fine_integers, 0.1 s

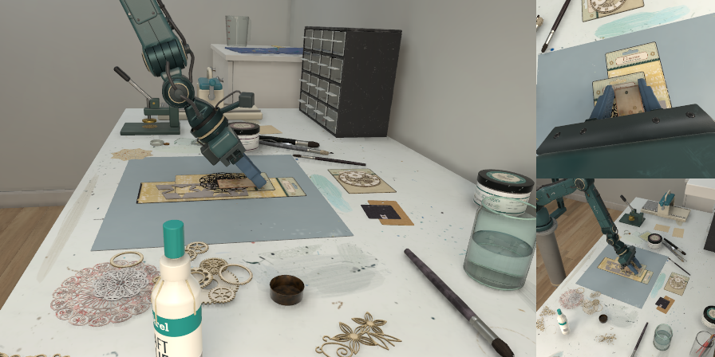R 596 20 19, 66 1 -75, 2 -100 0, 43. Camera 459 -712 296, 20 91 -35, 98 -20 4
59608,2028,1867,-29358,-299,-10982,4269

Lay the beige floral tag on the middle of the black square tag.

59609,2028,2453,-29356,-298,-10990,3870
